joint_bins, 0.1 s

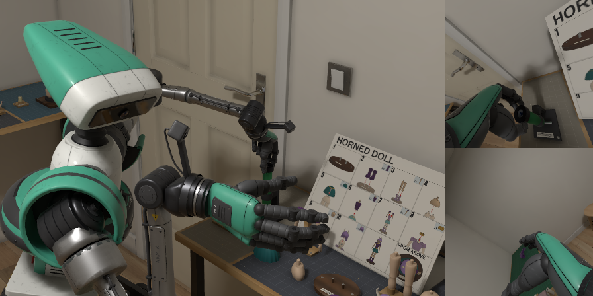R joints 48 35 31 135 22 -96 96, 453 -440 543, 97 24 -3, 24 -97 -5, 96, tips 15 -12 123, 21 106 124, 4 106 125, -13 107 122, -28 104 102. L joints 122 80 -115 114 55 -92 100, 482 446 171, 0 0 -100, -39 -92 0, 29, tips 14 -24 124, 24 -68 126, 6 -68 126, -10 -40 63, -21 -40 57. Torso joints 202. Base. Camera 319 -1278 1003, 2 91 -41, 100 -2 0

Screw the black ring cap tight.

128 128 128 128 128 128 128 255 128 128 128 128 128 128 128 128 128 128 128 128 128 128 128 126 142 132 132 130 153 84 39 128 128 128 128 128 128 128 128 128 128 128 128 128 128 127 128 128 128 128
